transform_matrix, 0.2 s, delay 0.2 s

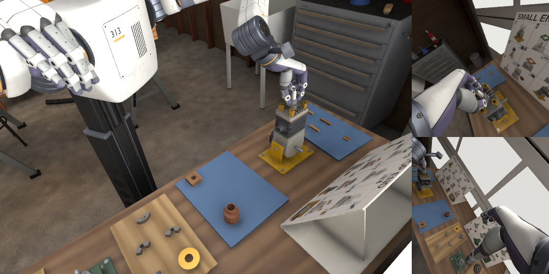R 292 -344 495, 0 0 -100, 100 0 0, 96, tips 15 -12 123, 21 106 124, 4 106 125, -13 107 122, -28 104 102. L 586 73 229, 16 -13 -98, -62 -79 0, 7, tips 16 -32 125, 16 -64 126, 6 -43 74, -10 -40 65, -21 -39 59. Base. Camera 659 -577 668, -37 65 -67, 91 41 -10
right matrix: 0.001 1.000 0.002 0.292 1.000 -0.001 -0.001 -0.344 -0.001 0.002 -1.000 0.495; gripper: 0.096; thumb: 0.015 -0.012 0.123; index: 0.021 0.106 0.124; middle: 0.004 0.106 0.125; ring: -0.013 0.107 0.122; little: -0.028 0.104 0.102
left matrix: 0.770 -0.617 0.162 0.586 -0.604 -0.787 -0.127 0.073 0.206 0.000 -0.978 0.229; gripper: 0.007; thumb: 0.016 -0.032 0.125; index: 0.016 -0.064 0.126; middle: 0.006 -0.043 0.074; ring: -0.010 -0.040 0.065; little: -0.021 -0.039 0.059
base: 0.000 0.000 0.000

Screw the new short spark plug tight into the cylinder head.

left matrix: 0.381 -0.921 0.080 0.588 -0.902 -0.390 -0.187 0.073 0.204 0.000 -0.979 0.229; gripper: 0.000; thumb: 0.016 -0.045 0.120; index: 0.018 -0.048 0.121; middle: 0.007 -0.043 0.071; ring: -0.010 -0.040 0.062; little: -0.020 -0.039 0.056
